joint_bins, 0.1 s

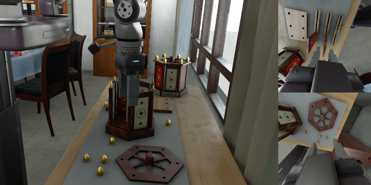R joints 14 39 15 105 0 21 -40, 432 -281 234, 1 0 -100, 44 -90 0, 58. L joints 14 28 40 103 3 9 -107, 364 263 190, 0 -1 -100, -100 -1 0, 30. Torso joints 946. Base. Camera 497 -927 471, -5 94 -32, 100 7 4

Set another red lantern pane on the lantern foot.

128 128 128 128 128 128 128 157 127 134 129 124 121 124 136 82 128 128 128 128
